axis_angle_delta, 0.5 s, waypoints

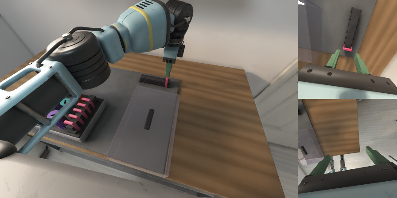R 411 -282 1083, 0 0 -100, 0 -100 0, 110. L 651 15 884, 0 0 -100, 100 -7 0, 46. Base. Head 11 52. Camera 211 15 1227, 60 12 -79, 20 -98 0

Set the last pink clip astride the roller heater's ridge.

right position: 0.0 0.0 0.0
left position: 0.1 -0.1 -4.5; rotation: 0.11 -0.04 0.99 2.9
base: 0.0 0.0 0.0
